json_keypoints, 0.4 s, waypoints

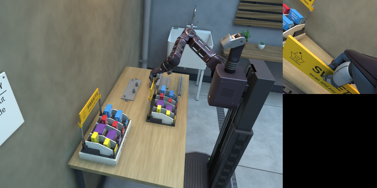R 485 -44 229, 8 1 -100, 100 -1 8, 1, tips 13 32 104, 20 45 106, 6 45 105, -8 34 51, -16 31 50. Base. Camera 343 1122 965, 15 -80 -58, -98 -21 4
{"arm": {"points": [475.1, -44.8, 348.6, 474.5, -43.6, 228.1, 495.0, -43.9, 229.8], "thumb": [12.6, 31.6, 104.0], "index": [19.7, 44.6, 106.3], "middle": [5.5, 45.1, 105.1], "ring": [-7.8, 33.9, 50.7], "little": [-16.1, 30.6, 49.7]}, "base": [0.0, 0.0, 0.000]}

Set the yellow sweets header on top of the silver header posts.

{"arm": {"points": [475.3, -44.5, 348.0, 469.0, -43.2, 227.1, 500.8, -43.7, 229.7], "thumb": [12.2, 23.7, 104.5], "index": [19.1, 54.1, 106.7], "middle": [5.3, 52.9, 105.3], "ring": [-7.9, 34.0, 50.7], "little": [-16.2, 31.5, 49.8]}}
